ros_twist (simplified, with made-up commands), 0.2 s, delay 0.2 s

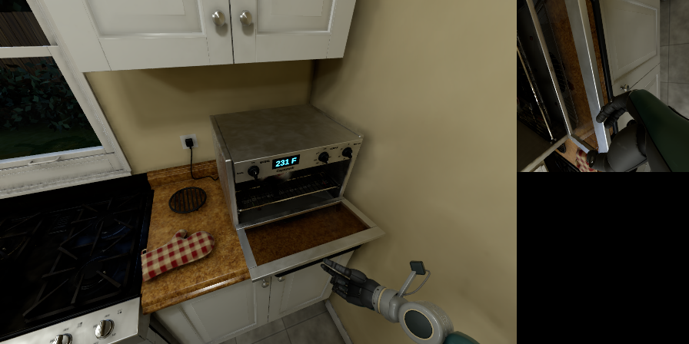R 359 -288 1066, 76 65 3, 28 -29 -92, 40, tips 15 19 125, 24 75 125, 6 74 125, -10 40 66, -21 39 60. Base. Head -14 37. Camera 133 -27 1616, 77 -19 -61, -25 -97 0

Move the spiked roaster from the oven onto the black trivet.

twist: {linear: {x: 0.134, y: 0.033, z: -0.002}, angular: {x: -0.63, y: 0.00, z: -0.19}}
gripper: {position: 0.040}
thumb: {thumb_x: 0.000, thumb_y: 0.000, thumb_z: 0.000}
index: {index_x: 0.000, index_y: 0.000, index_z: 0.000}
middle: {middle_x: 0.000, middle_y: 0.000, middle_z: 0.000}
ring: {ring_x: 0.000, ring_y: 0.000, ring_z: 0.000}
little: {little_x: 0.000, little_y: 0.000, little_z: 0.000}
cmd_vel: {linear: {x: 0.000, y: 0.000}, angular: {z: 0.00}}
head: {pan: 0.00, tilt: 0.00}
